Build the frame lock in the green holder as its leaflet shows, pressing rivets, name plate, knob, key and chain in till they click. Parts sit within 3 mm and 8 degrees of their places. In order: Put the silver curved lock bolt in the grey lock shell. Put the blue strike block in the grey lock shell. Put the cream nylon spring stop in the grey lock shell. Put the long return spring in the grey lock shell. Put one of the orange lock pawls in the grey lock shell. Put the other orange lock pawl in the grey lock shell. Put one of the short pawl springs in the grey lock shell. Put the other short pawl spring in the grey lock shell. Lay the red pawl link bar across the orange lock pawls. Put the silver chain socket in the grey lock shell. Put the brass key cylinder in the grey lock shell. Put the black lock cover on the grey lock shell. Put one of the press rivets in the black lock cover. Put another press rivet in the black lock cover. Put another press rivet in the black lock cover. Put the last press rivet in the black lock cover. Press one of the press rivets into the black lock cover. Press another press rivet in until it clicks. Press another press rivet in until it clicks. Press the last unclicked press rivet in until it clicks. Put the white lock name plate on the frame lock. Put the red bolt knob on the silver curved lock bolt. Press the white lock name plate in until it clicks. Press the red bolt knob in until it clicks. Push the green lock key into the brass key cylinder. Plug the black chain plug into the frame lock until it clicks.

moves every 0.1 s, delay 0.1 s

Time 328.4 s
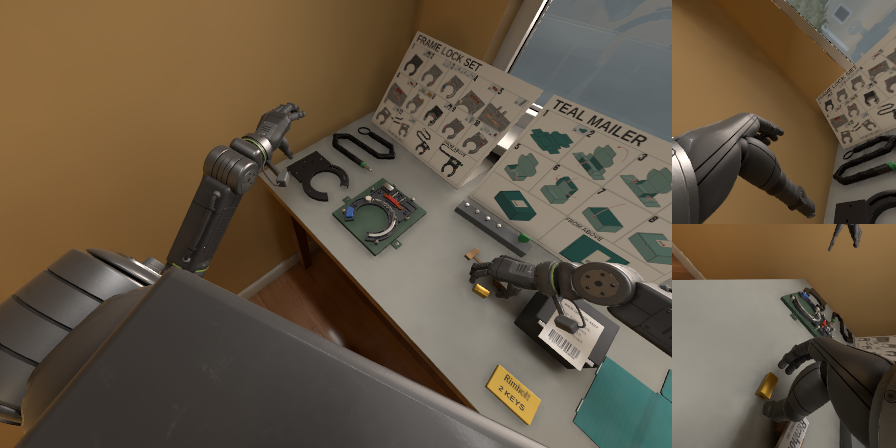C558 R589641296500600500423500564046t513510605i520569606m505569606r491534555l482534549e627569217 L478595372528571564472570435081t513510603i518411604m503410605r489410602l476412586e422618276

hold
R499502499
hold
hold
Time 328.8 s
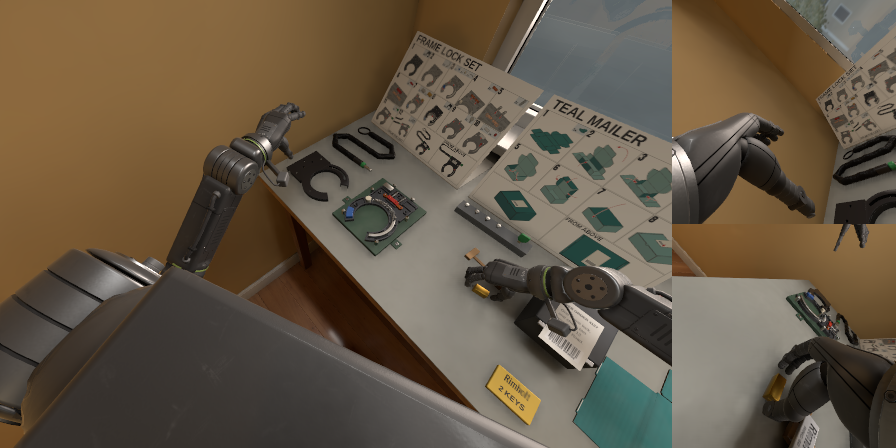C558 R588644296500600500423500563046t513510605i520569606m505569606r491534555l482534549e627570218 L478595372528571564472570435081t513510603i518411604m503410605r489410602l476412586e422618276

Rt500504500i500497500m500497500l501499501
Rt500506500i500495500m500495500
Rt500506500m500495500
Rt500505500i500494500m500495500
Rt500504500i500494500m500495500
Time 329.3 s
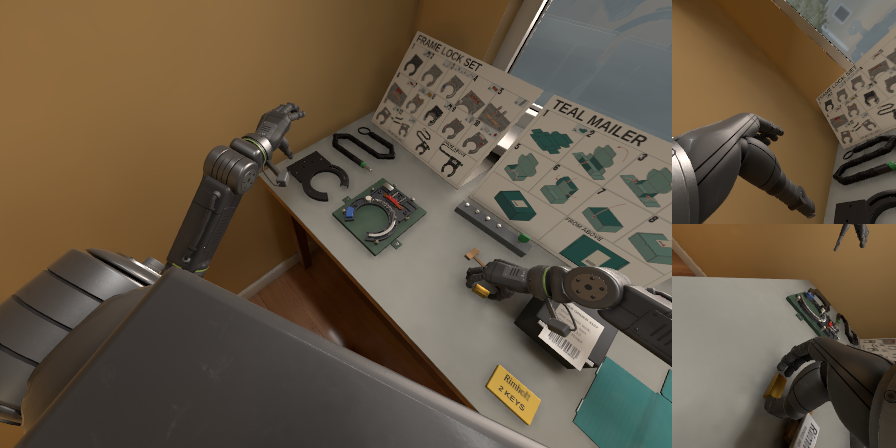C558 R588644296500600500423500563036t513515605i520564606m505564606r491534555l482533550e627570218 L478595372528571564472570435081t513510603i518411604m503410605r489410602l476412586e422618276

Rt500504500i500494500m500494500
Rt500504500i500493500m500494500
Rt500499500i500498500m500497500
Rt500508499i499496499m500497499l500500499
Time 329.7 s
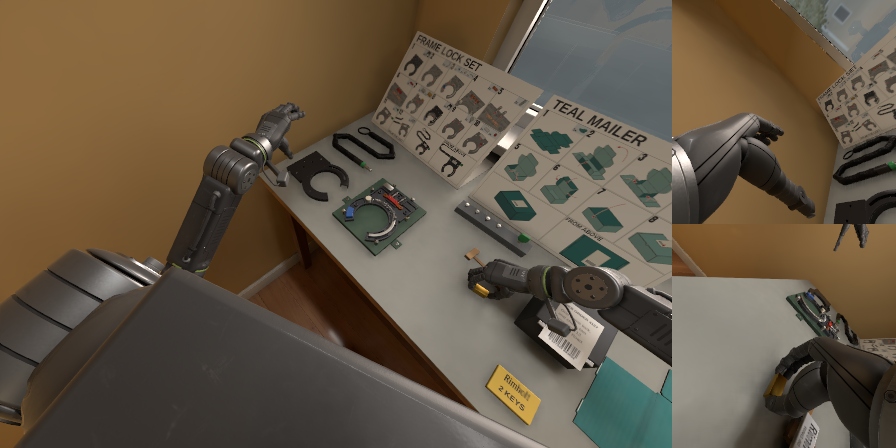C558 R588644296500600500423500563029t513517605i520559606m505559606r491534555l482533550e627570218 L478595372528571564472570435081t513510603i518411604m503410605r489410602l476412586e422618276

Rt501516496i499493497m500495497r500500498l500500498
Rt502521494i499491497m500493497
Rr500500498l501500498
Ri499489498m500491497r500500498l501500498
Rr500500498
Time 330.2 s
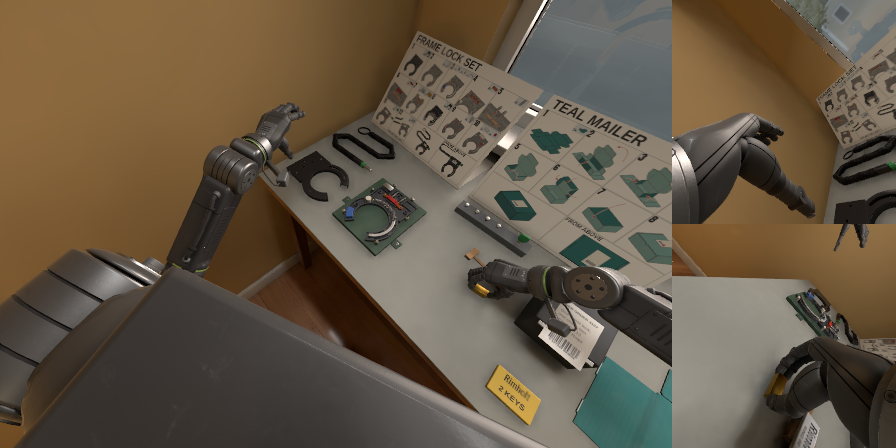C558 R588644296500600500423500563027t513519604i520559605m505559605r491534553l482533548e627570218 L478595372528571564472570435081t513510603i518411604m503410605r489410602l476412586e422618276

Rt501518495r500500498l500500498
hold
Rm499491497r500500498l500500498
hold
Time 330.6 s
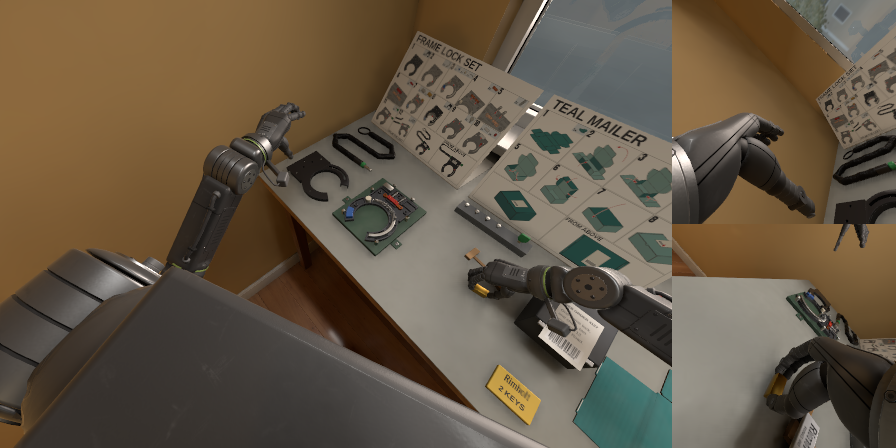C558 R588644296500600500423500563027t513519604i520558606m506559605r492534551l482533546e627570218 L478595372528571564472570435081t513510603i518411604m503410605r489410602l476412586e422618276

R500497499
R500494499t502519495r500501498l500501499
R499491500
R499489500
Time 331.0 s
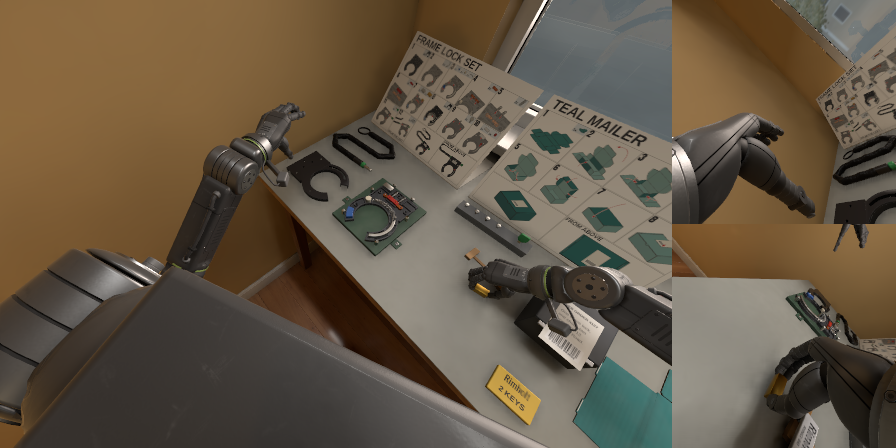C558 R588643295500600500423500563027t513519604i520558606m505559605r492534549l482533544e627570218 L478595372528571564472570435081t513510603i518411604m503410605r489410602l476412586e422618276

R499488499
R500486499
R499485500t502513497i499492498m500494498r500501499l500501499
R497482505
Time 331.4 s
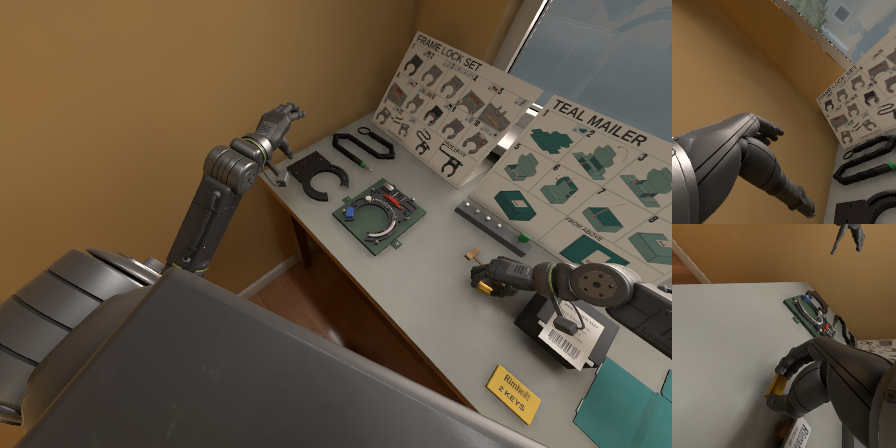C558 R588640295500600500423500563027t513519604i520558606m505559605r492534548l482534544e627569217 L478595372528571564472570435081t513510603i518411604m503410605r489410602l476412586e422618275

R493479512500501500500t502514497i498491498m500493498
R486480523500502500500t502516496i498490497r500501499e500497521
R479484536500503500500t502518495i498489497m500492497
R474490546500504500500t502519495m500492497
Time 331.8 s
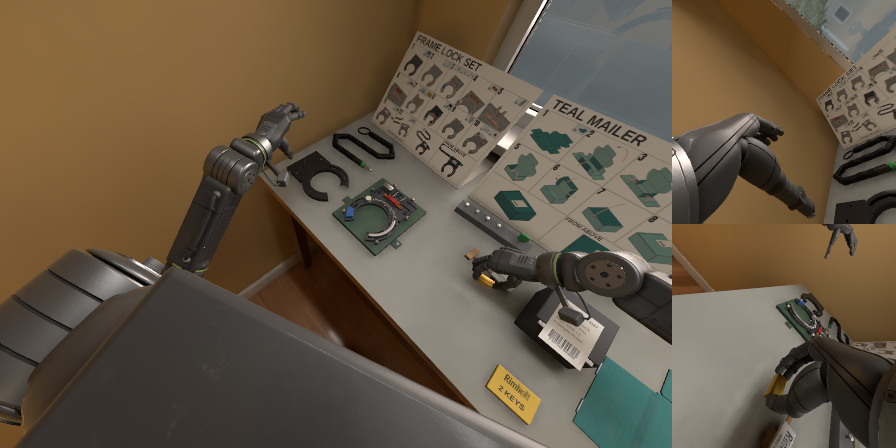C558 R586634299500600500423500564027t513519604i520558606m505558605r492535547l482535543e627567219 L478595372528571564472570435081t513510603i518411604m503410605r489410602l476412586e422618276

R471495552500504500500
R470497553501504500500
R469498553501504500500
R469498553501504500500
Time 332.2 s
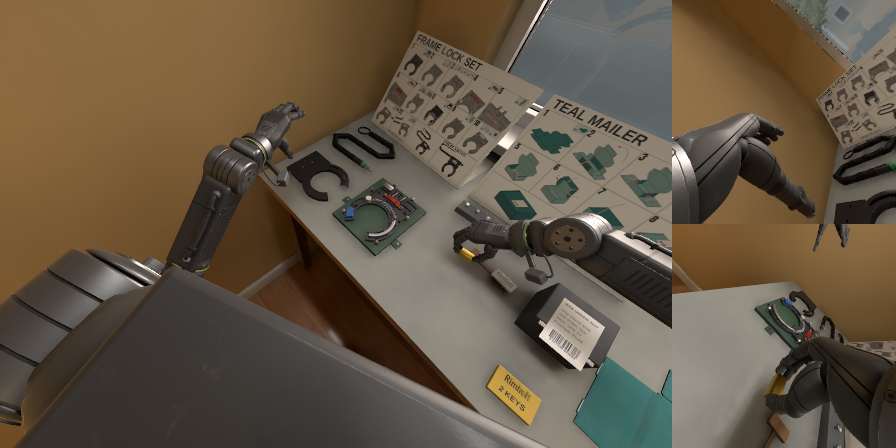C558 R577631315499600499426500567027t514519604i520558606m506558605r492536547l482535543e624570235 L478594372528571564472570435081t513510603i518411604m503410605r489410602l476412586e422618276

R469499553501504500500e474505554
R470499553501504499500
R470499554501504499500
R471501551501504500500
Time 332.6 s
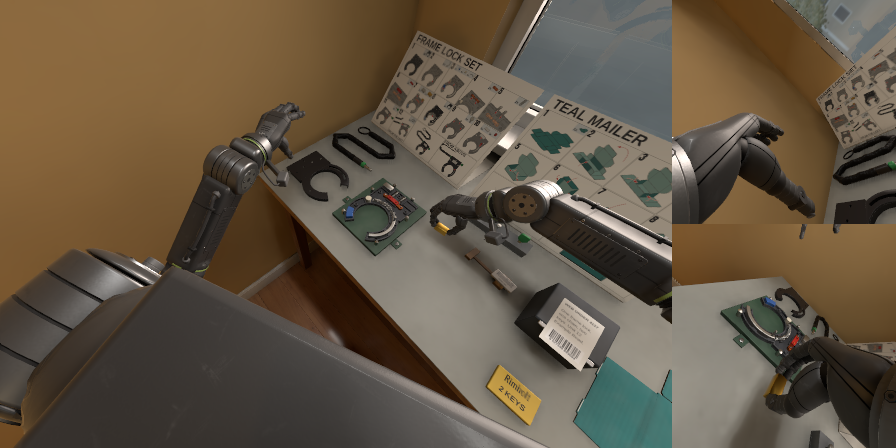C558 R567631333499600499429500570027t514519604i520558606m506558605r492536547l482535543e616572253 L478594371528571564472570435081t513510603i518411604m503410605r489410602l476412586e422618275

R473504547501504500500
R478508539
R483512530502503500500
R488513521
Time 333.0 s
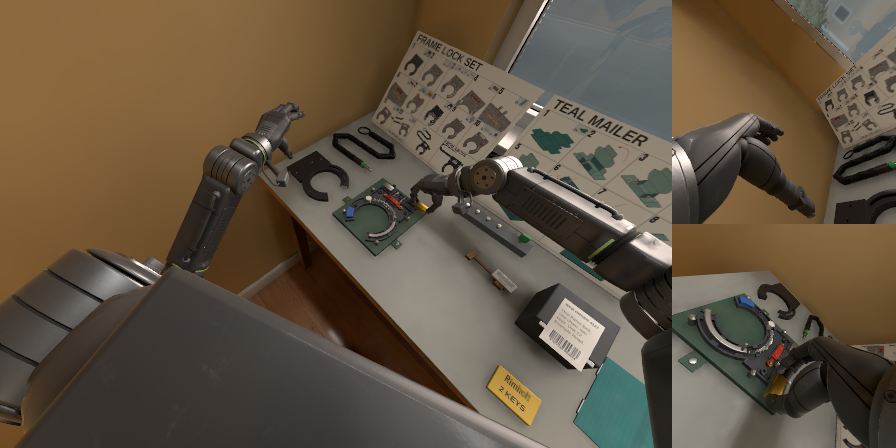C558 R558632350499600499432500573027t514519604i520558606m506558605r492536547l482535543e604574267 L478595371528571564472570435081t513510603i518411604m503410605r489410602l476412586e423618275

R492512514501502500500
R495509508
hold
hold
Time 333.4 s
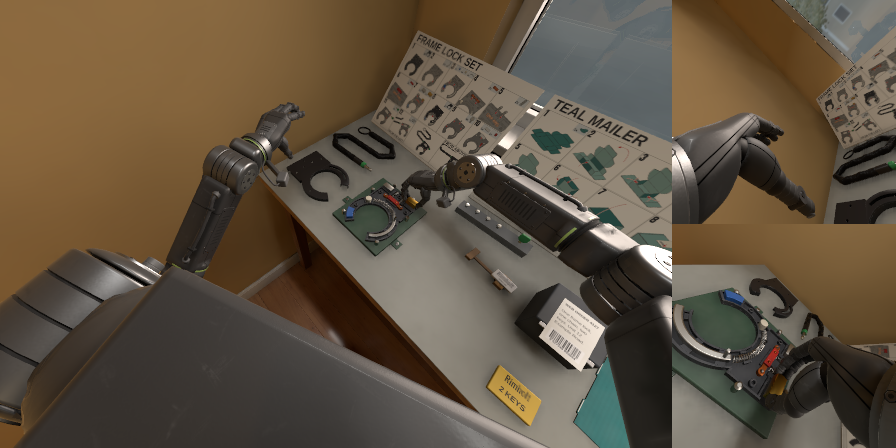C558 R555637356499600499433500575027t514519604i520558606m506558605r492536547l482535543e598577272 L478595371528571564472570435081t513510603i518411604m503410605r489410602l476412586e423618275

hold
Rt501519495m499492498
hold
hold
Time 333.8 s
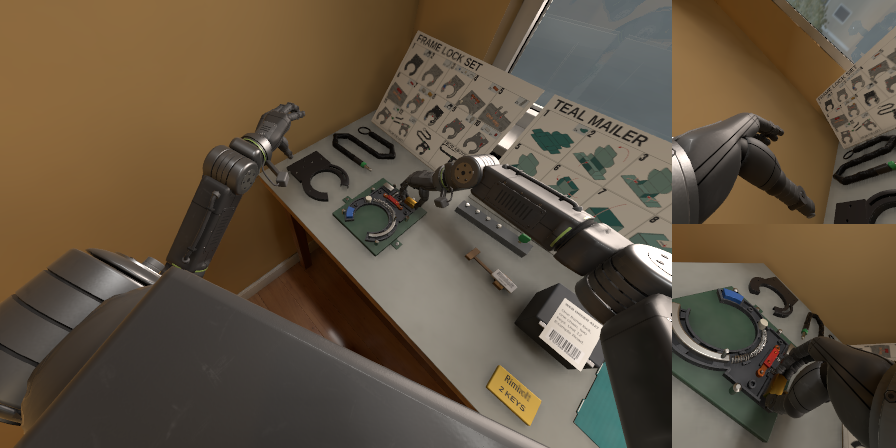C558 R555637356499600500434500575027t513519604i520558606m505558605r492536547l482535543e597577273 L478595371528571564472570435081t513510603i518411604m503410605r489410602l476412586e422618275

hold
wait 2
R501499498
hold
hold
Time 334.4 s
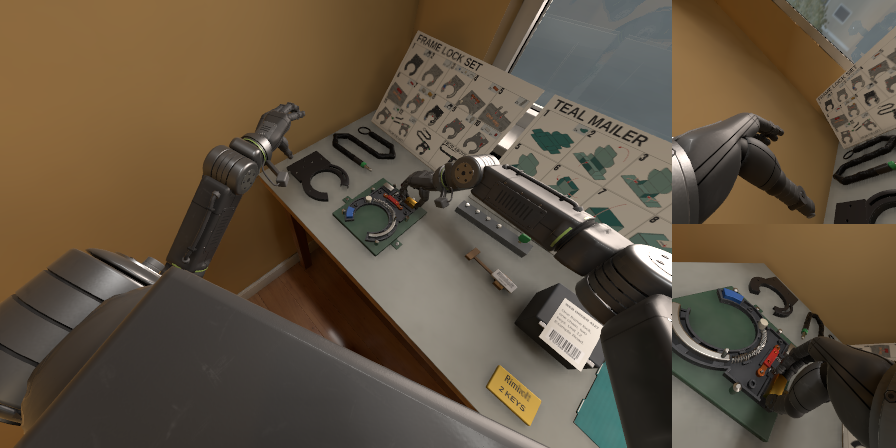C558 R555637356499600500434500575027t513519604i520558606m505558605r492536547l482535543e597577272 L478595371528571564472570435081t513510603i518411604m503410605r489410602l476412586e422618275

hold
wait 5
R500499499501500497500
R499498498502501494500t500519495
R498498498503501491500
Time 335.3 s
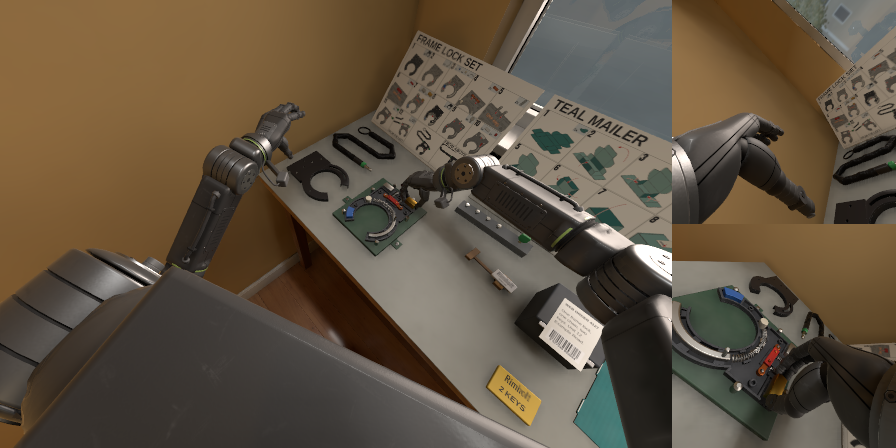C558 R555637356501600500434500575027t513519604i520558606m505558605r492536547l482535543e597577272 L478595371528571564472570435081t513510603i518411604m503410605r489410602l476412586e422618275

R498498498504501488500
R497499498504500486500e499487505
R497499498504500485500
R497499498504500487500
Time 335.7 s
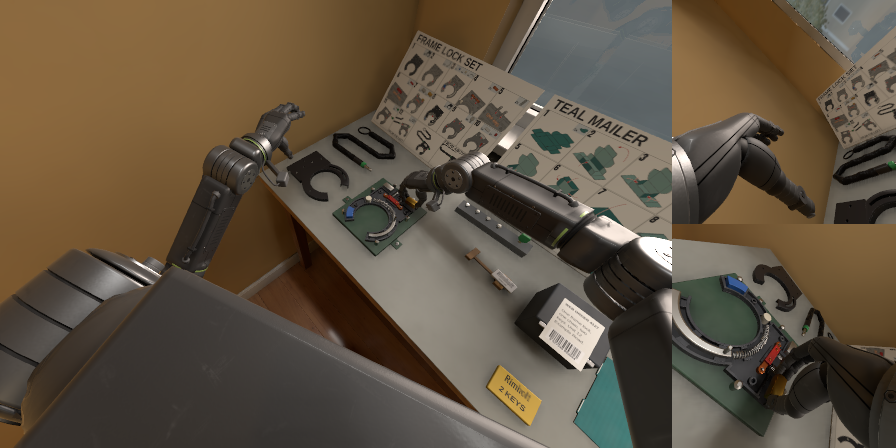C558 R555637356515599504435506576027t512519604i520558606m505558606r492536547l482535543e598574273 L478595371528571564472570435081t513510603i518411604m503410605r489410602l476412586e422618275

R498499498503500488500
R498499498503500491500
R499499498502500493500
R499501498
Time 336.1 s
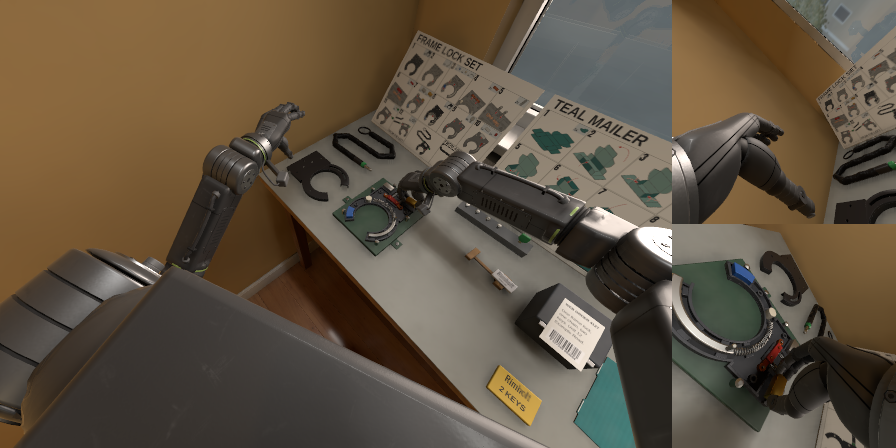C558 R554637356527596508436512576027t512519604i520558606m505558606r492536547l482535543e597571275 L478594371528571564472570435081t513510603i518411604m503410605r489410602l476412586e423618275

R500504498
R499504499
R499503500
R499501500502500501500t503519495
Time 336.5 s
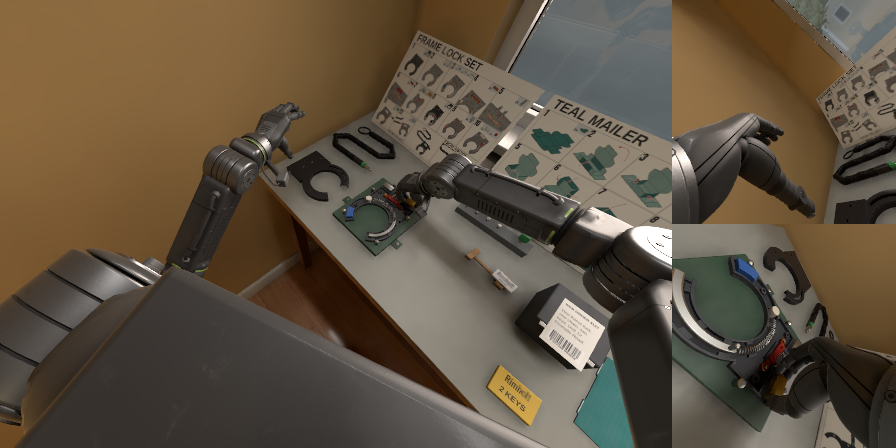C558 R554638356530595508436513576027t512519604i520558606m505558606r492536547l482535543e596571276 L478594371528571564472570435081t513510603i518411604m503410605r489410602l476412586e423618275

R500500499504499503500
R501500497508499506500
R502500496510498508500
R502501496
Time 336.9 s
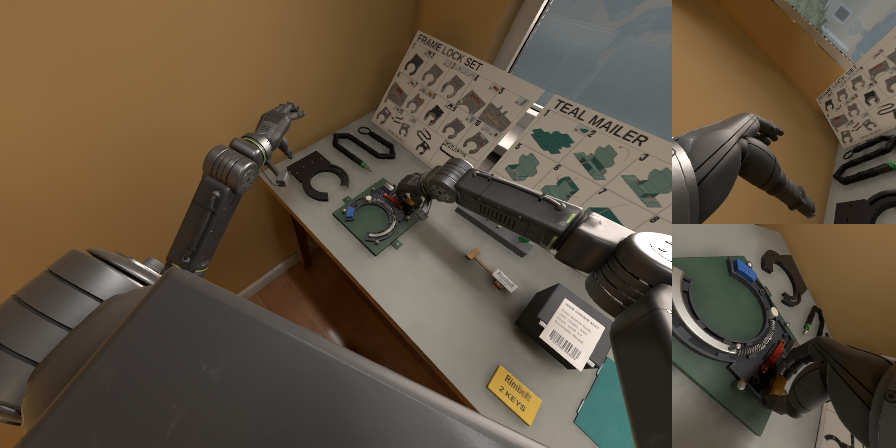C558 R554638356526596514435507576027t513519604i520558606m505558606r492536547l482535543e597573274 L478594371529571564472570435081t513510603i518411604m503410605r489410602l476412586e423618275

R501500496504499504500
hold
R499500497
R500500498496500505500
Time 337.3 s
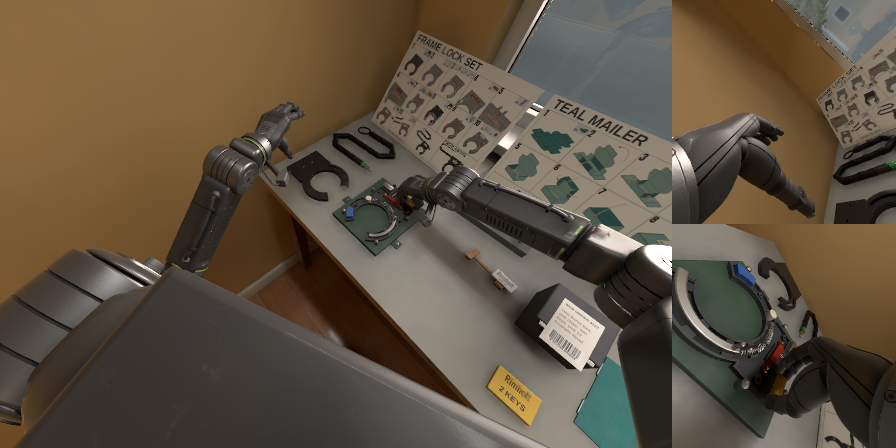C558 R554639356521596519434500575027t513519604i520558606m505558606r492536547l482535543e600575271 L478594371528571564472570435081t513510603i518411604m503410605r489410602l476412586e422618275

R502499500492499509500
R504499502489499513500
R504500502489499514500
R504501502490500513500
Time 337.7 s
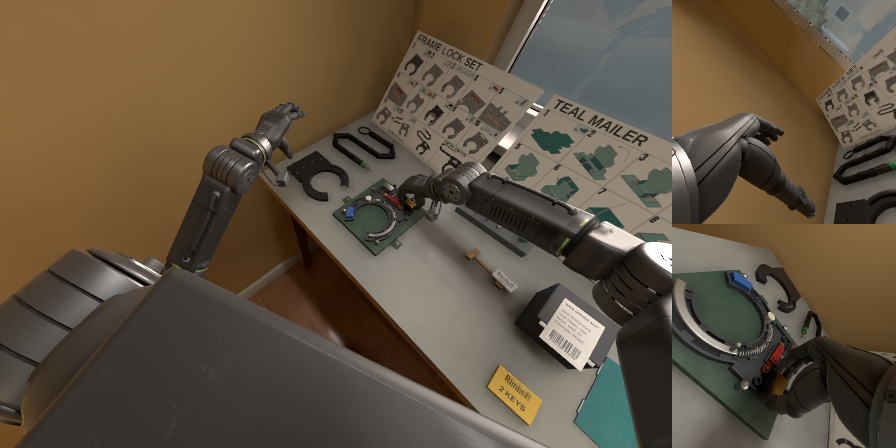C558 R554639356511599510434500575027t513519604i520558606m505558606r492536547l482535543e600574272 L478594371528571564472570435081t513510603i518411604m503410605r489410602l476412586e423618275

R503500501493500510500
R502500501496500506500e495502503
hold
hold
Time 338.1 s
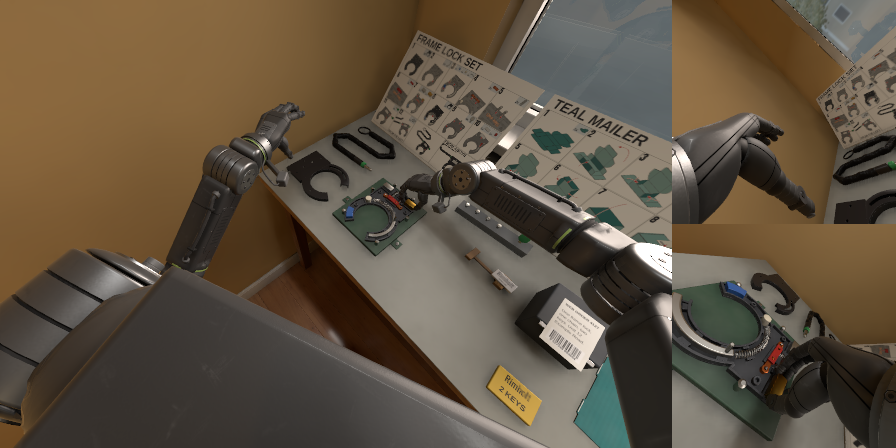C558 R555640356500600502434499575027t513519604i520558606m505558606r492536547l482535543e598576272 L478594371528571564472570435081t513510603i518411604m503410605r489410602l476412586e422618275

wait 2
Rt501514497i500492498m500493498
Rt500505499i500497499m500498499
Rt500499500i500501500m500501500
Rt500499500i499502500
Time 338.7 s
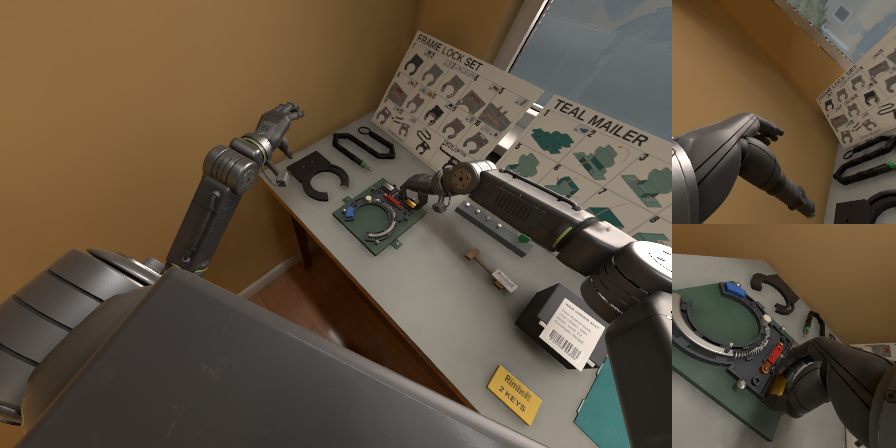C558 R555640356500600502434499575027t513518604i520558606m505558606r492536547l482535543e598576273 L478594371528571564472570435081t513510603i518411604m503410605r489410602l476412586e422618275

Rt500499500i499502500m500502500
Rt500498500i500502500m500503500
Rt500497500i500503500m500504500
hold
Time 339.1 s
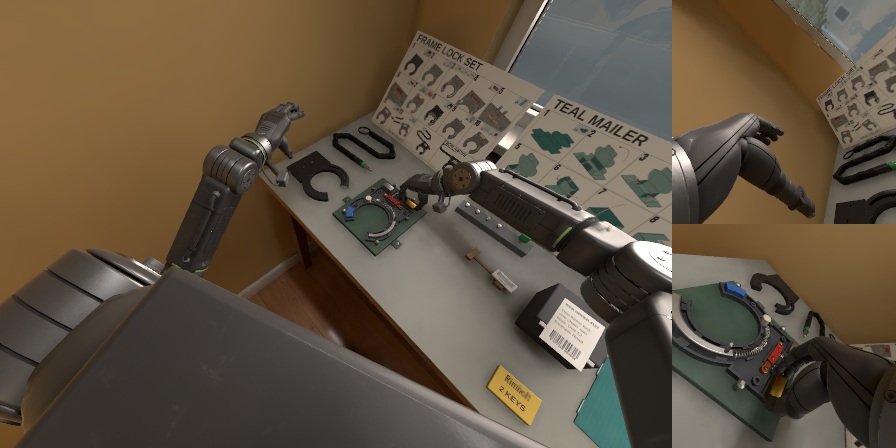C558 R555640356500600502434499575032t513516605i519561606m505561606r492536547l482535543e598576273 L478594371528571564472570435081t513510603i518411604m503410605r489410602l476412586e422618275

Rt500499500i500502500r500500503l500500502
Rt500501500r500499503l500499503
Rr500498506l501498505
R500497499
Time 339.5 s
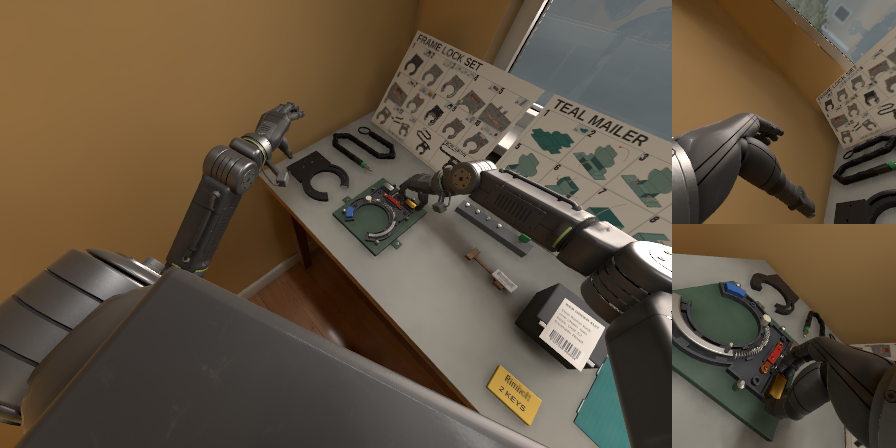C558 R555640356500600502434499575037t513514605i520563606m505564606r492536549l482535544e598576273 L478594371528571564472570435081t513510603i518411604m503410605r489410602l476412586e422618275

R500494499r500500503l500500502
R501487499r500500502l500500501
R502481500l500500501
R505478503r500500502
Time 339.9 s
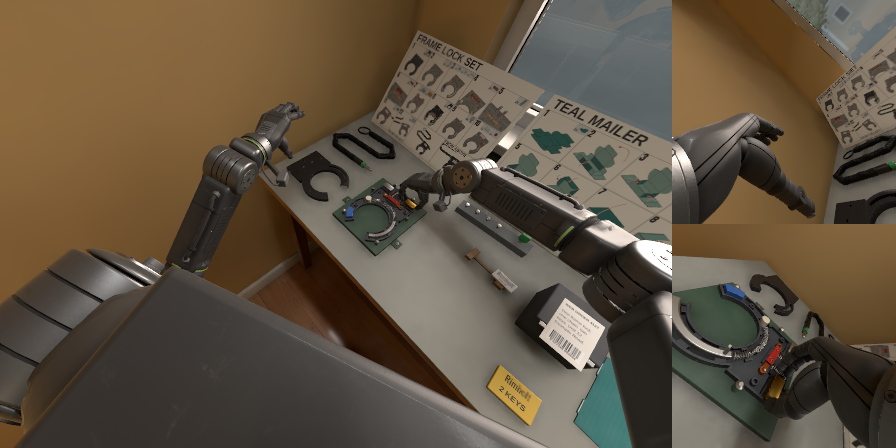C558 R555638356500600502434499575036t513515605i520563606m505564606r492534554l482533548e598575273 L478594371528571564472570435081t513510603i518411604m503410605r489410602l476412586e422618275

R508479506r500500501l500500501
R511483508l500500501
R510488508
R507494505
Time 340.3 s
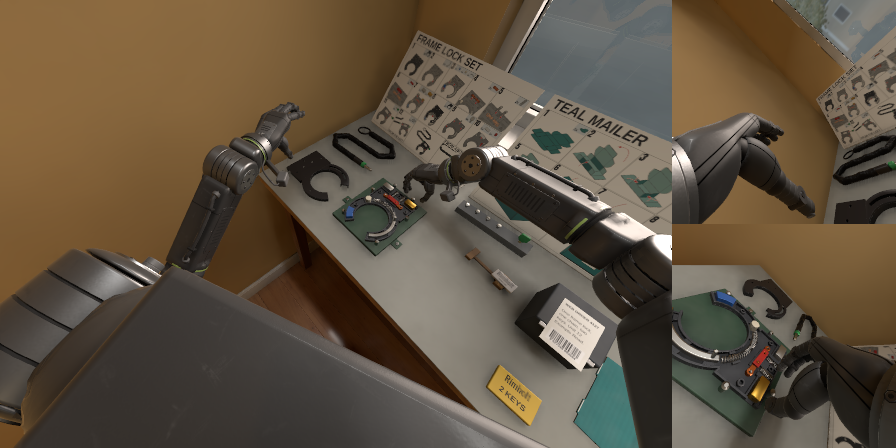C558 R557631358500600502434499575036t513515605i520564606m505564606r492534555l482533549e599572273 L478594371528571564472570435081t513510603i518411604m503410605r489410602l476412586e422618275

hold
hold
hold
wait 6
R506494494
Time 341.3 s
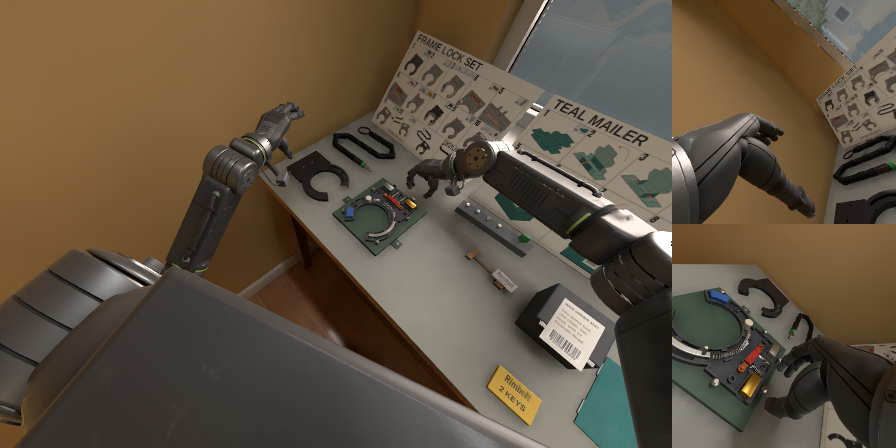C558 R559630360500600502434499575036t513515605i520564606m505564606r492534555l482533550e598572274 L478594371528571564472570435081t513510603i518411604m503410605r489410602l476412586e422618275

R512489488
R521487481
R527488475e526492479
R528493474e525493477
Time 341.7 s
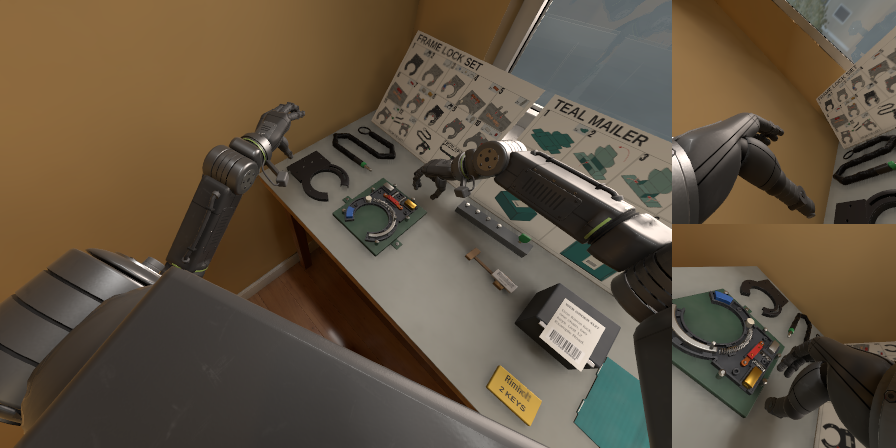C558 R563627356500600502434499575036t513515605i520564606m505564606r492534555l482533550e602570271 L478594371529571564472570435081t513510603i518411604m503410605r489410602l476412586e423618275

R525497477
R518502483
R511505489
R505504494
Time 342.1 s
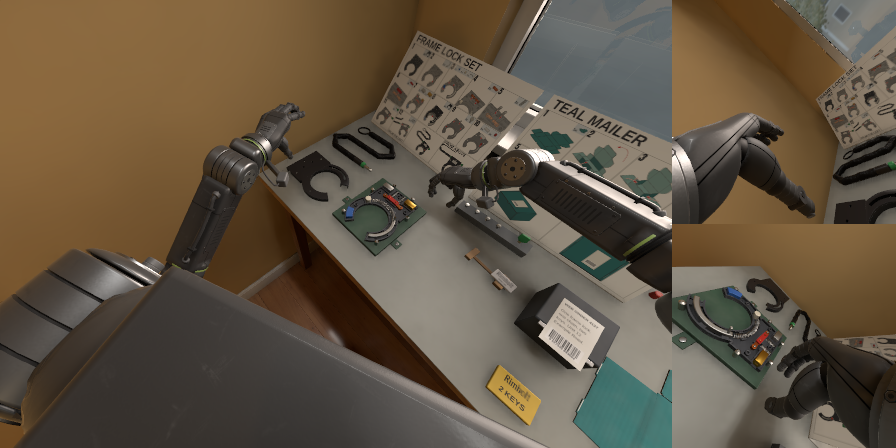C558 R571627349500600502434498575036t513515605i520564606m505564606r492534555l482533550e610569264 L478595371528571564472570435081t513510603i518411604m503410605r489410602l476412586e422618275

R502502497
hold
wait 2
L501499499
L506499500499501499500
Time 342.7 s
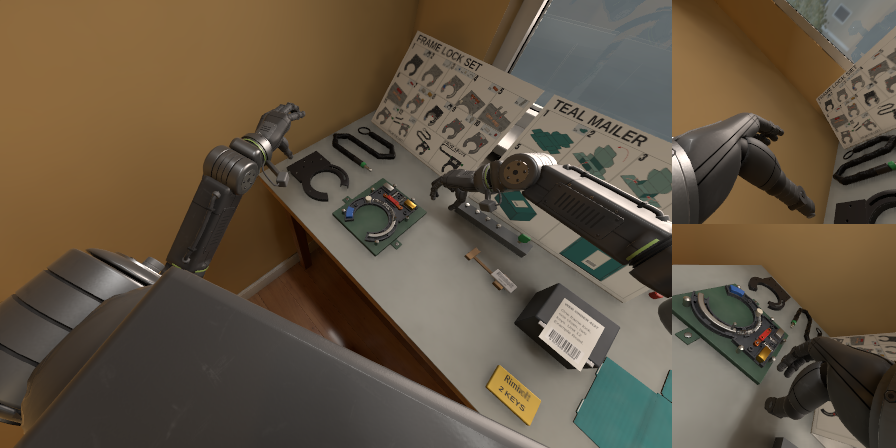C558 R572628348500600502434499575036t513515605i520564606m505564606r492534555l482533550e611569262 L478595371528571564472570435081t513510603i518411604m503410605r489410602l476412586e422618275

L517499501497504496500e502498512
L530500502494507494500e504496521
L543500502492510491500e505493530
L555500502489512490500e508490538
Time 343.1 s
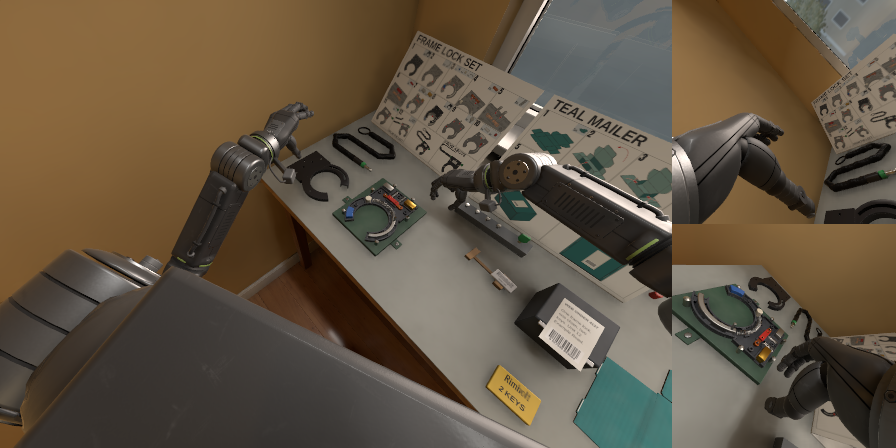C558 R572628349500600502434499575036t513515605i520564606m505564606r492534555l482533550e611569262 L485595372535572560472569433081t513510603i518411604m503410605r489410602l476412586e423618278

L564500501486513490500e510485545
L569502499482514491500e511478552
L569505497479513494500e511471556
L565510497477511497500e510464558
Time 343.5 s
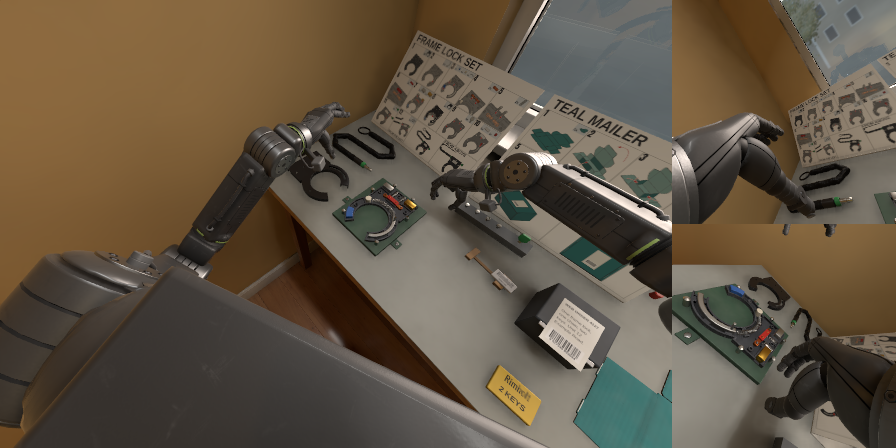C558 R572628348500600502434499575036t513515605i520564606m505564606r492534555l482533550e611569262 L507595372550576541469560426081t513510603i518411604m503410605r489410602l476412586e427614292

L555515499475506501500e508456557
L540520505474500504500e506449555
L523525510474494508500e505444550
L510532512473489511500e506443544
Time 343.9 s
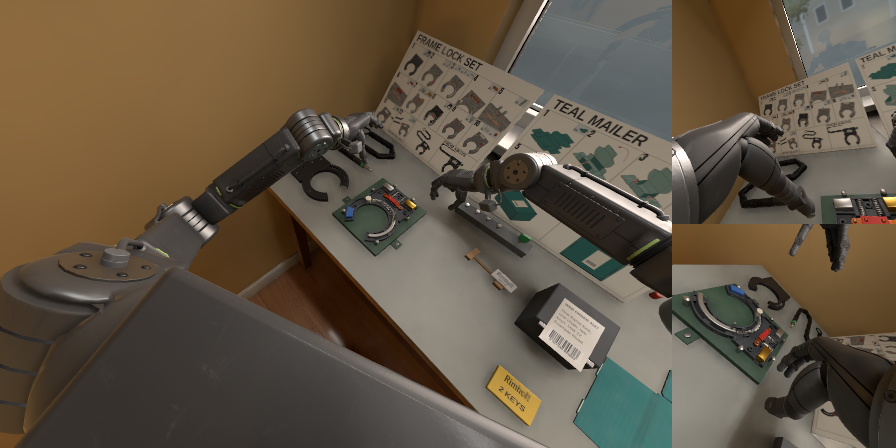C558 R572628348500600502434499575036t513515605i520564606m505564606r492534555l482533550e611569262 L525601371551585514463537414081t513510603i518411604m503410605r489410602l476412586e430601311

L501538509473485514500e510445538
L493541506474481516500e513448532
L482540508477477518500e515449527
L468534513481473519500e515450523
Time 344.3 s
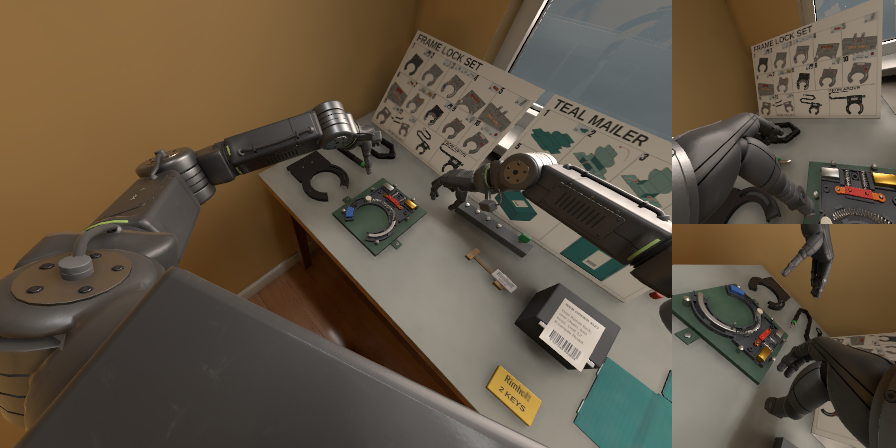C558 R572628348500600502434499575036t513515605i520564606m505564606r492534555l482533550e611569262 L526615374537593494476503403081t513510603i518411604m503410605r489410602l476412586e432583324

L455526520486470520500e511450518
L444517526491467519500e509452514
L436507530496466518500e508453511
L433498532499466517500e506458507
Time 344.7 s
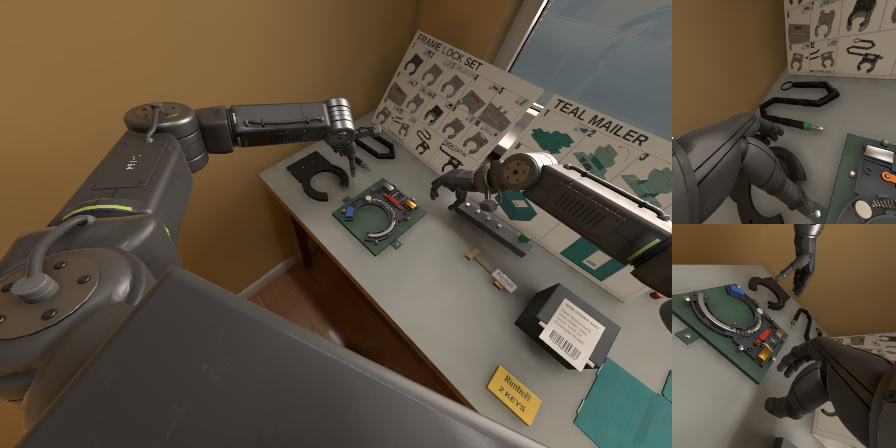C558 R572628348500600502434499575036t513515605i520564606m505564606r492534555l482533550e611569262 L510624381519597488513485402081t513510603i518411604m503410605r489410602l476412586e436566331

L433490530502467515500e505463505
L438486527504470513500e504468503
Re498499503 L445484522505474511500e504472501
L455484517505479509500e503478500
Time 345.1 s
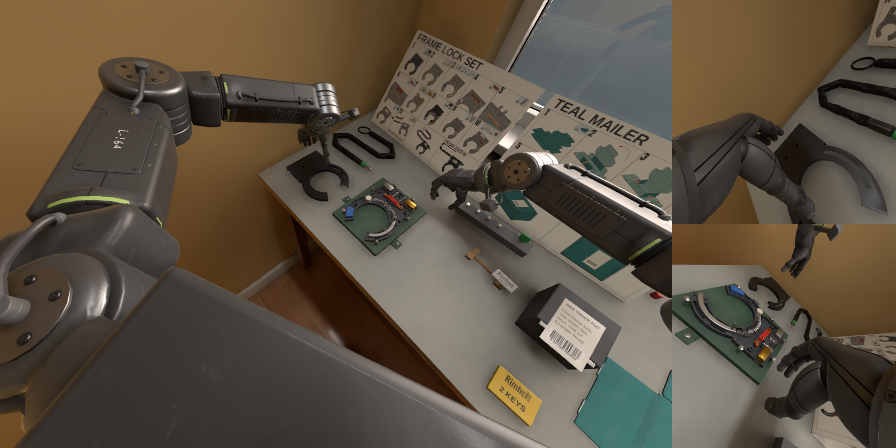C558 R572627348500600502434499575036t513515605i520564606m505564606r492534555l482533550e611569262 L488621391507600495550492414081t513510603i518411604m503410605r489410602l476412586e436552332

L466487512504485506500e504485501
L479490507503491504500
hold
hold
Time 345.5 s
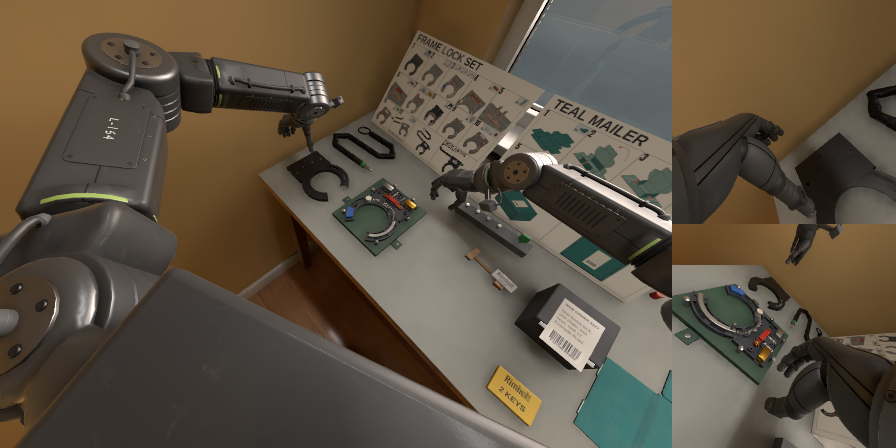C558 R572628348500600502434499575036t513515605i520564606m505564606r492534555l482533550e611569262 L477618396501600500565499424081t513510603i518411604m503410605r489410602l476412586e436546332

hold
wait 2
Li501500500r500509501l500502501
Lm501500500r500536496l502520506
Li502500500m502500500r502554473l505545497
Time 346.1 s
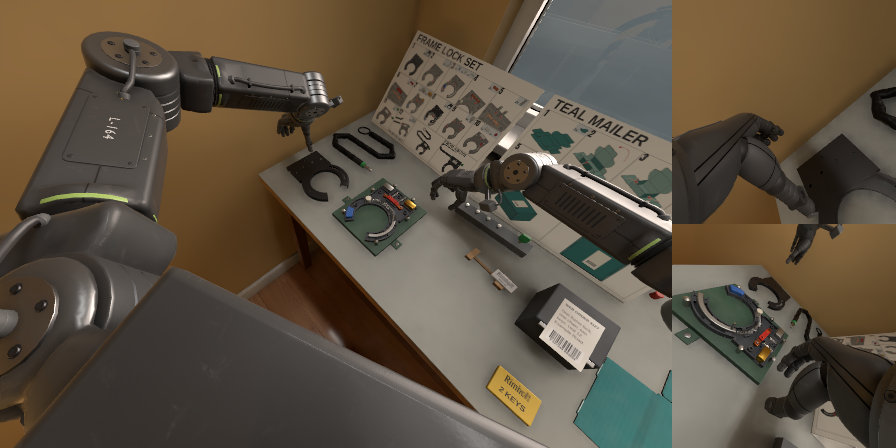C558 R572628348500600502434499575036t513515605i520564606m505564606r492534555l482533550e611569262 L476618396500600500565500424081t513510603i518411604m503410605r490412602l476413586e436546332

Lr502544456l506552473
Lr502520459l504533460
Ll502511468
Ll500500488
